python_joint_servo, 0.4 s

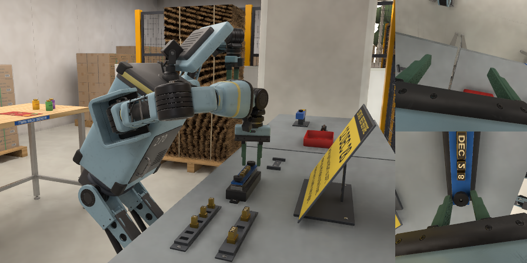R joints 140 38 -101 105 -76 87 142, 499 -167 65, 0 -1 -100, -98 -22 0, 36. L joints 41 132 29 118 -34 97 -140, 303 309 289, 0 0 -100, 0 100 0, 110. Torso joints 347. Base. Camera 728 -1296 393, -34 92 -20, 94 35 1
right.servo_j([2.441, 0.658, -1.763, 1.825, -1.325, 1.521, 2.486])
right.gripper.move(0.036)
left.servo_j([0.718, 2.306, 0.502, 2.065, -0.597, 1.699, -2.445])
left.gripper.move(0.110)
torso.move(0.347)
base.move(0.000, 0.000, 0.000)

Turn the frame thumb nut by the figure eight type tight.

right.servo_j([2.518, 0.646, -1.735, 1.780, -1.245, 1.589, 2.461])
left.servo_j([0.717, 2.306, 0.501, 2.067, -0.598, 1.697, -2.445])
